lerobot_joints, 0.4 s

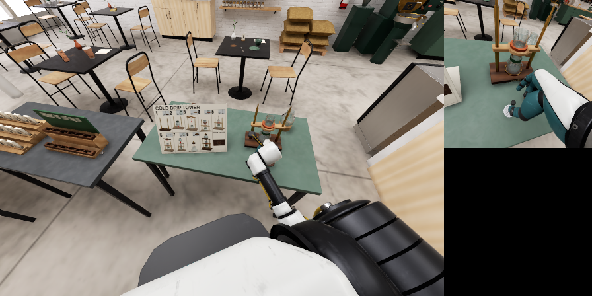R joints -6 17 108 -11 -68 78, 439 -367 146, 35 18 -92, 46 -89 0, 26, tips 15 19 124, 15 75 125, 6 44 74, -10 40 66, -22 39 60. Torso joints 426. Base. Camera 63 -30 781, 57 -21 -79, -34 -94 0
{"j1.pos": -5.6, "j2.pos": 16.8, "j3.pos": 107.8, "j4.pos": -11.2, "j5.pos": -68.4, "j6.pos": 78.2, "grip.pos": 27, "thumb_x.pos": 15.2, "thumb_y.pos": 18.7, "thumb_z.pos": 124.4, "index_x.pos": 15.5, "index_y.pos": 75.2, "index_z.pos": 125.0, "middle_x.pos": 6.4, "middle_y.pos": 43.7, "middle_z.pos": 74.2, "ring_x.pos": -9.9, "ring_y.pos": 40.2, "ring_z.pos": 66.0, "little_x.pos": -21.5, "little_y.pos": 38.8, "little_z.pos": 59.9, "t1.pos": 425.6, "forward.pos": 0.0, "left.pos": 0.0, "turn_left.pos": 0.0}

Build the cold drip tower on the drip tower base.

{"j1.pos": -6.1, "j2.pos": 15.0, "j3.pos": 101.8, "j4.pos": -13.5, "j5.pos": -62.0, "j6.pos": 79.4, "grip.pos": 19, "thumb_x.pos": 15.2, "thumb_y.pos": 23.7, "thumb_z.pos": 124.4, "index_x.pos": 15.5, "index_y.pos": 71.2, "index_z.pos": 125.0, "middle_x.pos": 6.4, "middle_y.pos": 43.7, "middle_z.pos": 74.3, "ring_x.pos": -9.9, "ring_y.pos": 40.2, "ring_z.pos": 66.0, "little_x.pos": -21.3, "little_y.pos": 38.9, "little_z.pos": 60.0, "t1.pos": 425.6, "forward.pos": 0.0, "left.pos": 0.1, "turn_left.pos": 0.0}
